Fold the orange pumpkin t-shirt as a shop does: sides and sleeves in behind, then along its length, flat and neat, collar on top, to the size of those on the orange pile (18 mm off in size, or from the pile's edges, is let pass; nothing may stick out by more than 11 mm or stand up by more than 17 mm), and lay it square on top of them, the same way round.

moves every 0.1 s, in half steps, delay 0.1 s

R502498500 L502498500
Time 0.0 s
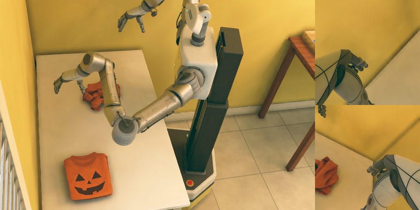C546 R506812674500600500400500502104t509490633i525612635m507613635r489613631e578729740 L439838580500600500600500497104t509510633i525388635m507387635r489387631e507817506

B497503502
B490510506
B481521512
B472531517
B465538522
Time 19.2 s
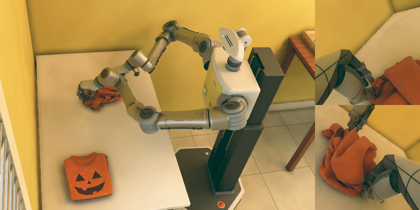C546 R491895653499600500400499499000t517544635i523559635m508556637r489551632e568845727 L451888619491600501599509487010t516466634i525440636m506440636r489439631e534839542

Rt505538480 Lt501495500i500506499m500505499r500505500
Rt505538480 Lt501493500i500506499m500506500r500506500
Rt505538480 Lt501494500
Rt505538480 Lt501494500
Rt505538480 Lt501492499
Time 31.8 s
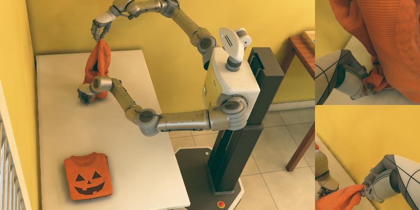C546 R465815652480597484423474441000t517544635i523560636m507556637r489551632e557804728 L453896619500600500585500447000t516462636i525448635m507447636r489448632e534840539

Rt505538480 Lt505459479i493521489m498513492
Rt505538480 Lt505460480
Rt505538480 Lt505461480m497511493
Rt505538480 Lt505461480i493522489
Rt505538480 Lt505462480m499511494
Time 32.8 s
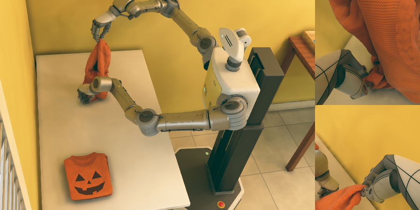C546 R464815652480597484423474441000t517544635i523560636m507556637r489551632e557804728 L453896619500600500585500447000t517457634i526446636m505454633r489449632e534840539

Rt505538480 Lt505463480
Rt505538480 L502500499t505463480
Rt505538480 Lt505463480
Rt505538480 Lt505463480
Rt505538480 Lt505463480
Rt505538480 Lt505463480
Rt505538480 L502498499t505463480
Rt505538480 Lt505463480
Rt505538480 Lt505463480
Rt505538480 Lt505463480
Rt505538480 Lt505463480
Rt505538480 Lt505463480
Rt505538480 Lt505463480
Rt505538480 Lt505463480
Rt505538480 Lt505463480
Rt505538480 Lt505463480
Rt505538480 Lt505463480
Rt505538480 Lt505463480
Rt505538480 L505492497t505463480
R502494499t505538480 L508478494t505463480
R504490499t505538480 L511458490501498502500t505463480
R505486497t505538480 L512436486501496504500t505463480
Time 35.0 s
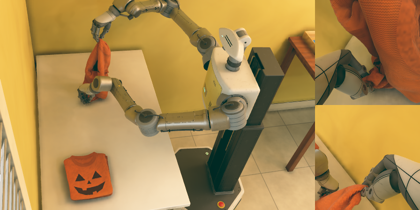C546 R464815652480597484423474441000t517544635i523560636m507556637r489551632e557804728 L454894619500600500585500447000t517457634i526446636m506454633r489449632e534839538

R505484497t505538480 L516424483501494504500t505463480
R504484499t505538480 L517418479503496505500t505463480
R504482499t505538480 L518422478503496505500t505463480
R504480499t505538480 L520424476503496503500t505463480e492468465
R505478497500500502500t505538480 L521426474503494503500t505463480
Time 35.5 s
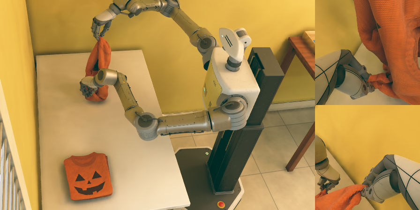C546 R465811652480597484423474441000t517544635i523560636m507556637r489551632e557803728 L457876615495600502587505450000t517457634i526446636m506454633r489448632e532834527

R507478498t505538480 L521426472501494504500t505463480
R507476498499500504500t505538480 L524426471501494504500t505463480
R505474497t505538480 L524426467502494507500t505463480
R505474497498500501500t505538480 L525428465502496507500t505463480
R505472495498500501500t505538480 L526430461503496505500t505463480
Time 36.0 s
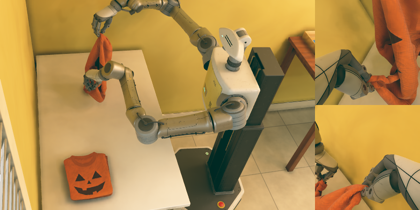C546 R465806652478596484424472441000t517544635i523560636m507556637r489551632e557801728 L462857608490599504589511455000t517457634i526446636m506454633r489448632e532827517

R507470498499500504500t505538480 L526432461503494505500t505463480
R507468498499500504500t505538480 L528430460503494505500t505463480e503470462
R507468496t505538480 L529430458503494505500t505463480e503464462
R508468494498500501500t505538480 L529430458503494505500t505463480
R505468495497500503500t505538480 L527432457503494505500t505463480
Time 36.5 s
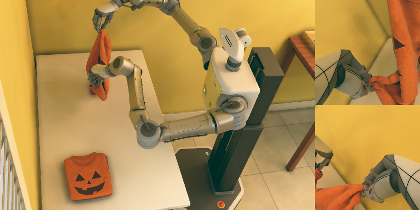C546 R466799652476595482424470442000t517544635i523560636m507556637r489551632e556799727 L468838597484599506590517460000t517457634i526446636m506454633r489448632e533820505

R505468497t505538480 L527432457503494505500t505463480
R507468496500500502500t505538480 L527432457502494507500t505463480
R508468494500500502500t505538480 L527432455501496506500t505463480
R507468496497500503500t505538480 L527432455501496504500t505463480
R507468496t505538480 L527432457503494505500t505463480
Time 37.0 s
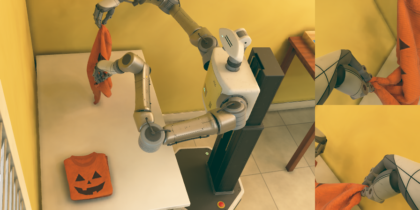C546 R467791651474595481425467443000t517544635i523560636m507556637r489551632e555797726 L475821586478597508591523465000t517457634i526446636m506454633r489448632e535813495

R507470496497500503500t505538480 L526432459502494507500t505463480
R507470496t505538480 L524432459502494507500t505463480
R507468496499500504500t505538480 L524432459502494507500t505463480
R508468494499500504500t505538480 L525434457501496506500t505463480e517460471
R508468494497500503500t505538480e493492494 L525432457501496506500t505463480
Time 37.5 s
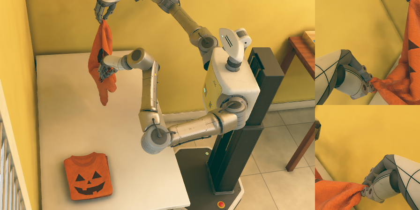C546 R468783650471593479426464443000t517544635i523560636m507556637r489551632e555795725 L481803576472596509591530471000t517457634i526446636m506454633r489448632e539805487

R508468494t505538480 L525432457502494507500t505463480
R508468494497500503500t505538480 L525430457502494507500t505463480
R508472494t505538480 L525436457502494507500t505463480
R508468494499500504500t505538480 L523432456502496507500t505463480
R510468494499500504500t505538480 L523434454501496506500t505463480
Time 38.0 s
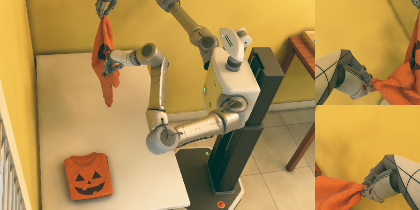C546 R469775649469592476427461444000t517544635i523560636m507556637r489551632e554792724 L486786565465593509590536475000t517457634i526446636m506454633r489448632e544795479

R510468492497500503500t505538480 L523434456501494506500t505464480
R508472494497500503500t505538480 L522440460502494507500t505464480
R507476496t505538480 L521448466503496505500t505464481
R505480495t505538480 L515462471501498504500t505464481
R505486495500500502500t505538480 L511474480500498502500t505464481
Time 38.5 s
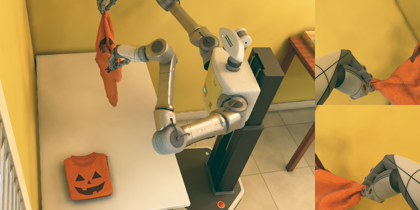C546 R471768648467591475428458445000t517544635i523560636m508556637r489551632e552790723 L491770554460591509589541480000t517457634i526446636m506454633r489448632e549787474

Rt505538480 L507486489t505464481
Rt505538480 Lt505464481
Rt505538480 Lt505464481
Rt505538480 Lt505464481
Rt505538480 Lt505464481 E498497
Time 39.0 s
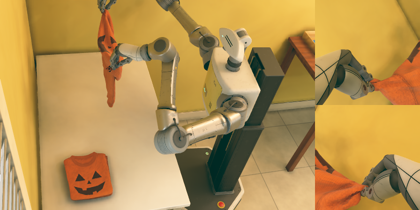C546 R471767648466591475428458445000t517544635i523560636m507556637r489551632e552789722 L492767552459591509589542480000t517457634i526446636m506454633r489448632e551785473

Rt505538480 Lt505464481 E486479
Rt505538480 Lt505464481 E467450
Rt505538480 Lt505464481 E450422
Rt505538480 Lt505464481 E443412
Rt505538480 Lt505464481 E451425
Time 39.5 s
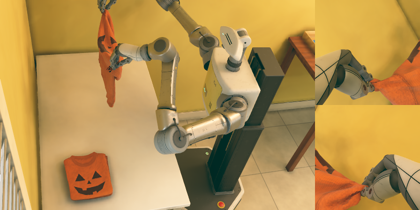C546 R471767647466591475428458445000t517544635i523560636m507556637r489551632e552789722 L492767552459591509589542480000t517457634i526446636m506454633r489448632e551785473

Rt505538480 Lt505464481
Rt505538480 Lt505464481
R504496498t505538480 Lt505464481
Rt505538480 Lt505464481
Rt505538480 Lt505464481
